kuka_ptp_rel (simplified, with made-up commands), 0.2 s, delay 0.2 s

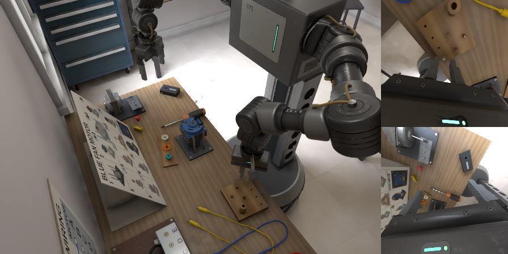R joints 125 28 -125 119 -61 19 -121, 469 -223 210, 0 0 -100, -89 -46 0, 110. L joints 105 45 -124 126 -65 -5 27, 411 311 72, -1 0 -100, 64 -77 -1, 26. Torso joints 698. Base. Camera 819 681 895, -33 -59 -74, -85 53 -5

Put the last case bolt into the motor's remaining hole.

R: PTP_REL {A1 0.01, A2 -0.07, A3 0.02, A4 -0.01, A5 -0.01, A6 0.03, A7 0.05}
L: PTP_REL {A1 -0.06, A2 0.12, A3 -0.06, A4 -0.08, A5 0.07, A6 -0.06, A7 -0.20}
